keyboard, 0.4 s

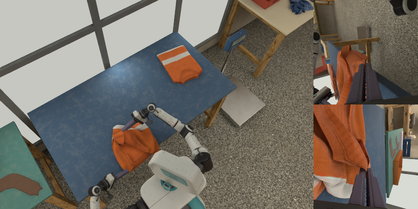R -192 1597 690, -76 44 -47, -47 -88 -8, 4. L -162 1662 411, 67 47 58, -32 88 -35, 3. Base. Camera 1684, 2 87 49, 100 -3 0

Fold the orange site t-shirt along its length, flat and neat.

R> d1 r8 s2 i1 e1 l1 x1 L> x2
